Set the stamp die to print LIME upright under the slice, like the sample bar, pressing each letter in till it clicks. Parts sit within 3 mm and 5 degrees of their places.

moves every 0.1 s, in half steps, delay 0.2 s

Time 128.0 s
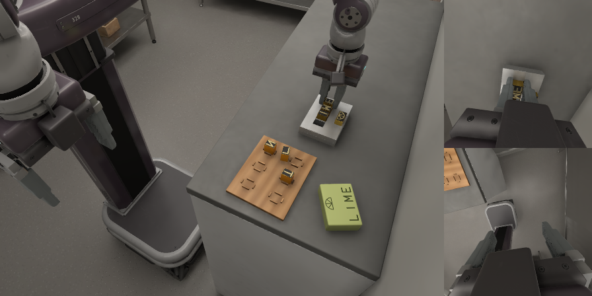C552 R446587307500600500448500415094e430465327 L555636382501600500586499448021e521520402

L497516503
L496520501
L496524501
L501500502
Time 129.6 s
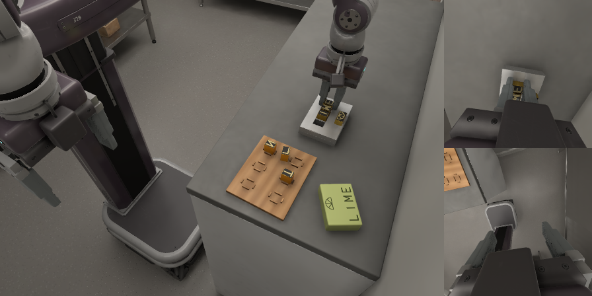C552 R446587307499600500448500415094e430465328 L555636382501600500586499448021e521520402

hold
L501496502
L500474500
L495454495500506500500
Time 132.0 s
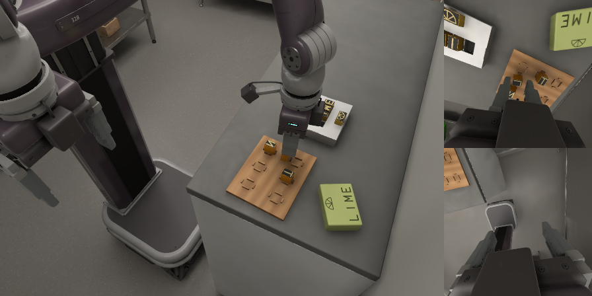C552 R446587307500600500448500415094e430465327 L527633348500600500469500405031e502520380

L499516502
hold
hold
L499498502499500498469
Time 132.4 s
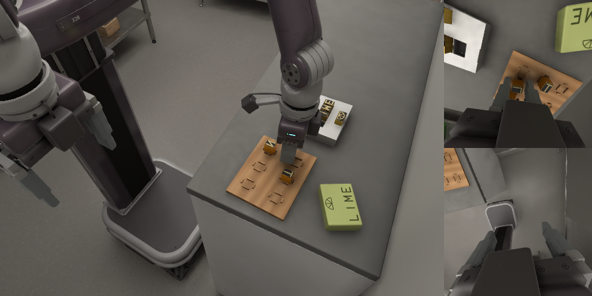C552 R446587307500600500448500415094e430465327 L527638348499600500469500405031e502523380

hold
hold
hold
hold
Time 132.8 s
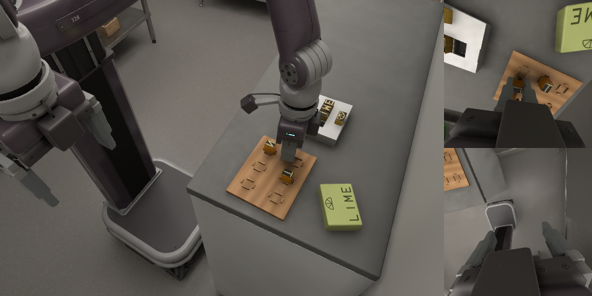C552 R446587307500600500448500415094e430465327 L527638348500600500469500405021e502523380

hold
L501468502
L501442504500506500500
L512438513500536500500
L523456529501570502500
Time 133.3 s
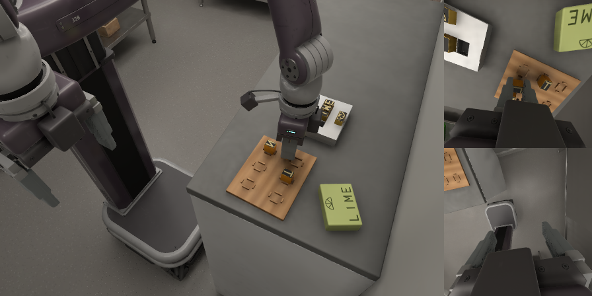C552 R446587307500600500448500415094e430465327 L527632348500600500467500406021e502518381

L531474535501588502500
L531488535500592500500
L529496535501594498500
L528498533501594498500
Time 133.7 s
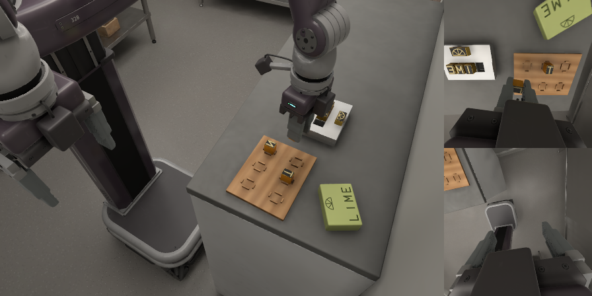C552 R446587307500600500448500415094e430465327 L533626354499600499422499438021e505513385

L528498532502594499500
L528498533500594500500
L531500537499594498500
L532502539499588498500
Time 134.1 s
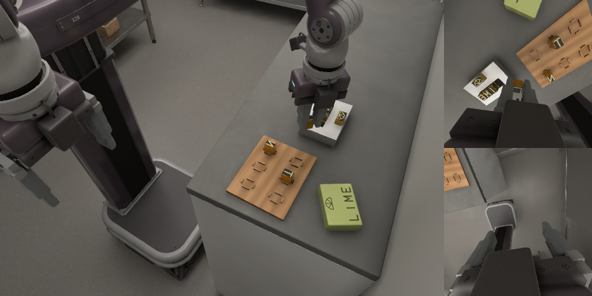C552 R446587307500600500448500415094e430465327 L539626360499600500400499501021e509513389

L531508535501570498500
L525512528502546499500
L516510518500522500500
L504502507
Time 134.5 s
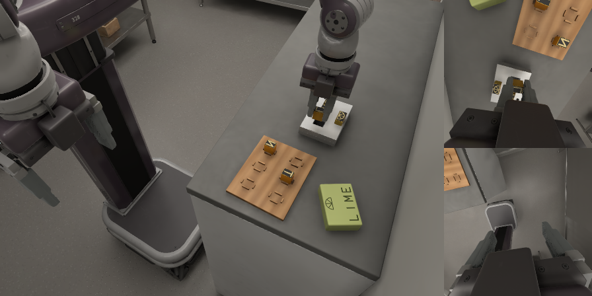C552 R446587308500600500448500415094e430465327 L545628367499600501413499549021e513515393

hold
hold
hold
hold
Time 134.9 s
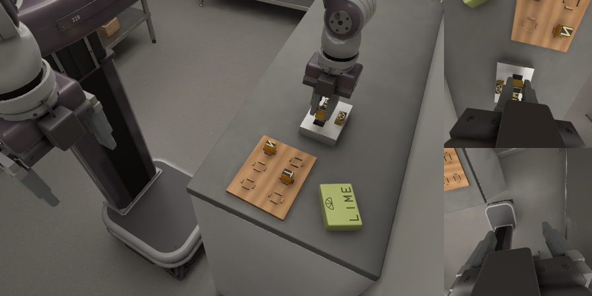C552 R446587307500600500448500415094e430465327 L546628368499600500415499552021e514515394

L500500500
L500504500501500498500
L500508500
L498510501
L498510501
